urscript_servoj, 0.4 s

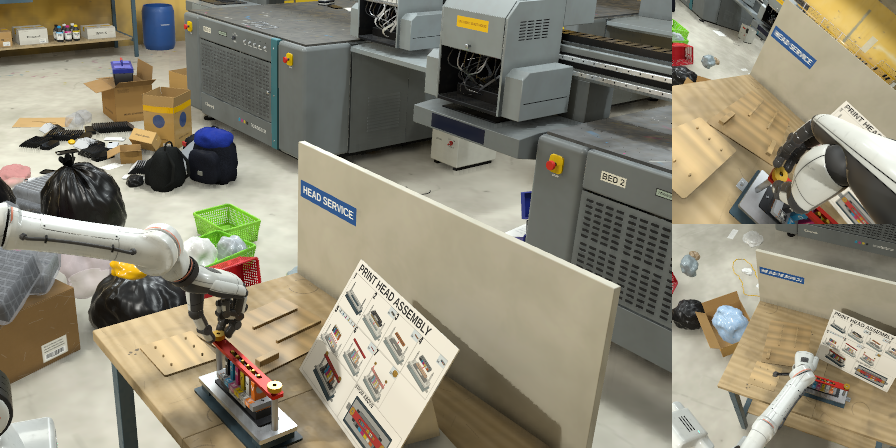R joints -3 -14 122 13 42 -46, 543 97 149, 6 2 -100, 91 40 6, 19, tips 18 45 176, 34 83 177, 9 87 179, -14 59 81, -31 59 73. Torso joints 364. Base. Camera 228 -1427 1055, 33 86 -39, 94 -35 3
servoj([-0.0471, -0.2458, 2.1219, 0.2189, 0.7324, -0.8106])
rq_move(220)
set_thumb([0.018, 0.045, 0.176])
set_index([0.034, 0.083, 0.177])
set_middle([0.009, 0.087, 0.179])
set_ring([-0.014, 0.059, 0.081])
set_little([-0.031, 0.059, 0.073])
set_torso([0.364])
set_base([0.000, 0.000, 0.0000])

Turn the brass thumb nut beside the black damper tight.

servoj([-0.1452, -0.2805, 2.1507, -0.1333, 0.6551, -0.2279])
rq_move(253)
set_thumb([0.027, 0.078, 0.164])
set_index([0.031, 0.070, 0.172])
set_middle([0.007, 0.066, 0.169])
set_ring([-0.015, 0.060, 0.079])
set_little([-0.030, 0.059, 0.073])
set_base([0.000, 0.000, -0.0002])
